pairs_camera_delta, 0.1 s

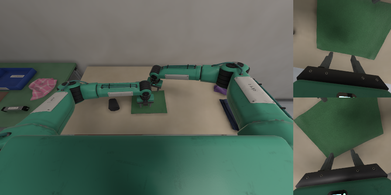R 59 -67 807, -1 44 90, -95 -28 13, 56. L -9 61 735, 0 54 84, 100 -5 3, 60. Base. Head 0 57. Camera 1549, 0 -54 -84

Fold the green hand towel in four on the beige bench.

R: position x=-18 y=-2 z=+17 rotation rx=-2.6 ry=-3.6 rz=-6.6 | L: position x=+11 y=+5 z=+7 rotation rx=+0.2 ry=+0.4 rz=+0.7 grip=-2 | base forward=+0 left=+0 turn_left=+0.0 | head pan=+0.1 tilt=+0.0
